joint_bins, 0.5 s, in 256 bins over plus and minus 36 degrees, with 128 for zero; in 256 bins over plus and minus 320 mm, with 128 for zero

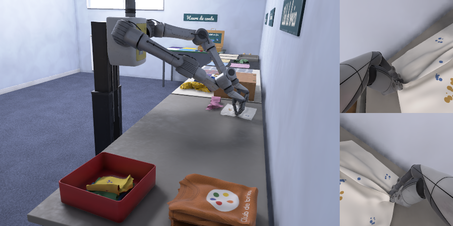R joints 66 11 -90 61 33 -62 96, 750 42 29, 1 -1 -100, 99 -17 1, 0, tips 17 43 135, 27 55 136, 2 53 136, -12 50 131. L joints 80 39 -137 61 1 -5 139, 787 255 28, 1 0 -100, -99 16 -1, 0, tips 17 -42 135, 26 -53 135, 6 -53 134, -12 -51 131. Torso joints 785. Base. Camera 619 -1670 586, -17 93 -33, 98 19 3

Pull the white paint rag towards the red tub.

135 136 130 144 133 118 129 0 128 128 128 128 128 128 128 128 128 128 128 128 142 134 120 144 130 126 131 0 128 128 128 128 128 128 128 128 128 128 128 128 128 128 128 128
